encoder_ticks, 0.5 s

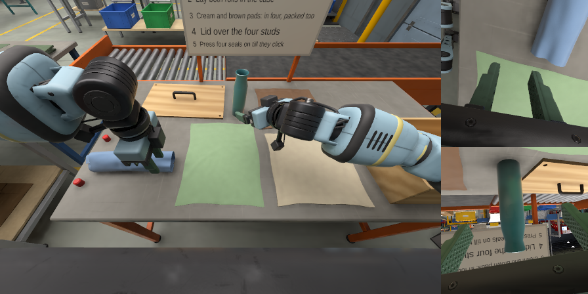R joints 99 42 -79 116 24 -62 57, 611 -112 137, 81 28 -51, -39 91 -12, 110. L joints 122 45 -88 125 93 -91 -10, 410 165 132, 1 -1 -100, 100 0 1, 36. Torso joints 383. Base. Head 0 53. Camera 197 0 477, 60 0 -80, 0 -100 0
3171,2528,1153,3372,2325,1347,2698,110,3431,2555,1045,3466,3111,1008,1936,36,383,0,0,2048,2049,2651

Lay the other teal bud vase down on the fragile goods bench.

3094,2434,1174,3266,2101,1343,2869,110,3431,2555,1045,3466,3112,1008,1936,36,383,0,0,2048,2048,2651
